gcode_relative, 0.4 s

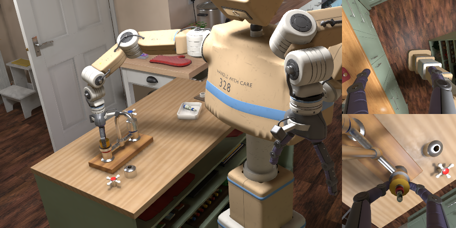R 353 -575 120, 1 0 -100, 45 90 0, 34, tips 0 -25 145, 0 26 146. L 366 454 483, 2 0 -100, 0 -100 0, 126, tips 0 75 146, 0 -74 147. Base. Camera 971 906 1015, -49 -74 -45, -80 59 -10

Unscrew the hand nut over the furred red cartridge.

T1 G91 G1 X-0.3 Y0.5 Z1.1 A-0.1 B0.3 C47.7 S19.7
T2 G91 G1 X0.4 Y0.2 Z-0.2
